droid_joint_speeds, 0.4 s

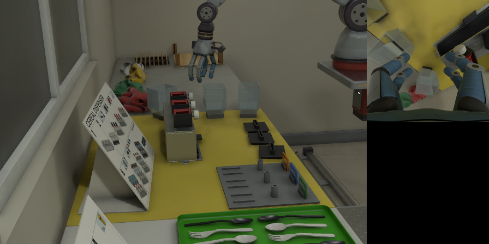R joints 12 40 105 1 28 -67, 790 -115 203, 12 -1 -99, 59 81 6, 72, tips 18 -44 147, 18 44 146, -18 44 147, -18 -44 147. Torso joints 517. Base. Camera 976 1718 649, -5 -94 -33, -100 7 -4

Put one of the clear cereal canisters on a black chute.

[0.29, 0.01, 0.03, -0.03, 0.14, 1.16, 0.24, 0.000, -0.019, 0.000, 0.000, 0.019, 0.000, 0.000, 0.019, 0.000, 0.000, -0.015, 0.000, 0.000, 0.000, 0.000, 0.000]
